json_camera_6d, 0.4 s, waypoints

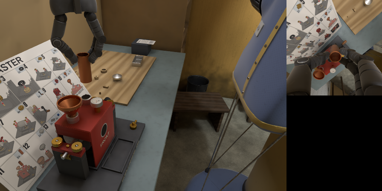R -176 -115 569, -3 83 55, 89 -23 39, 25, tips 0 -23 176, 15 25 178, -15 24 178. Camera 1293, 3 -84 -55
{"arm": {"position": [-0.176, -0.115, 0.569], "rotation": [-0.448, -0.504, 0.738, 0.893, -0.228, 0.387], "gripper": 0.025, "thumb": [0.000, -0.023, 0.176], "index": [0.015, 0.025, 0.178], "middle": [-0.015, 0.024, 0.178]}}

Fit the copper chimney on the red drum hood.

{"arm": {"position": [-0.162, -0.087, 0.511], "rotation": [-0.527, -0.478, 0.703, 0.850, -0.268, 0.454], "gripper": 0.011, "thumb": [0.000, -0.011, 0.172], "index": [0.015, 0.015, 0.175], "middle": [-0.015, 0.013, 0.175]}}
